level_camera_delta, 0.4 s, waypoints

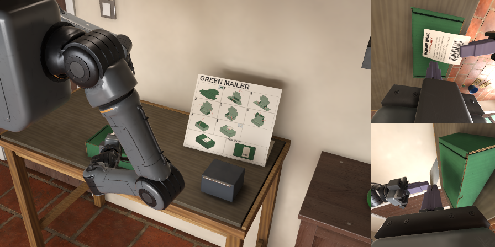R -224 783 1184, 8 16 98, -7 99 -15, 0. L -235 764 1272, -6 99 -12, -45 -14 -88, 0. Base. Camera 927, 1 52 85, 100 -2 0

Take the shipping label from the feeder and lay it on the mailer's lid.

R488504514500500500501 L501501500500500500501 B500500500
